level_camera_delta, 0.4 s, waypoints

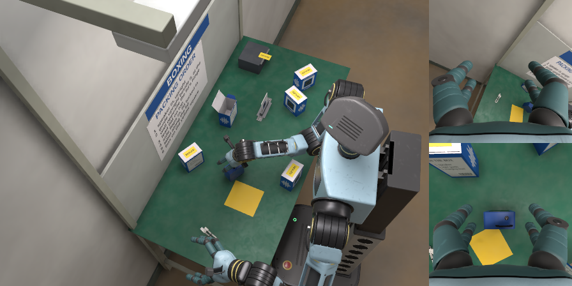R -51 1565 764, -24 92 32, 80 0 60, 92, tips 19 -54 131, 19 54 132, -19 54 132, -19 -54 132. L -148 1236 292, -81 46 36, 15 -43 89, 90, tips 19 53 131, 19 -53 131, -19 -53 131, -19 53 131. Base. Camera 1690, -7 88 47, 100 8 0

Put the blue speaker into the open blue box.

R498539503500500500491t500505501i500494500m500494500r500506500 L500500500500500500501i500500500m500500500r500500500
